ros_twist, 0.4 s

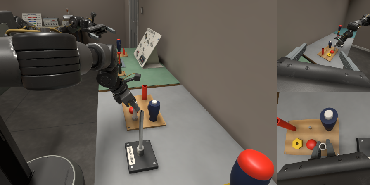R 637 -76 881, 52 14 -84, 26 -97 0, 18. L 509 342 1115, 61 -78 -16, -79 -59 -17, 110. Camera 564 -638 1286, 13 85 -50, 99 -14 1

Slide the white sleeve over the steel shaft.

right_twist: {linear: {x: -0.001, y: -0.002, z: 0.113}, angular: {x: 0.00, y: 0.00, z: 0.00}}
right_gripper: {position: 0.000}
left_twist: {linear: {x: 0.000, y: 0.000, z: 0.000}, angular: {x: 0.00, y: 0.00, z: 0.00}}
left_gripper: {position: 0.110}
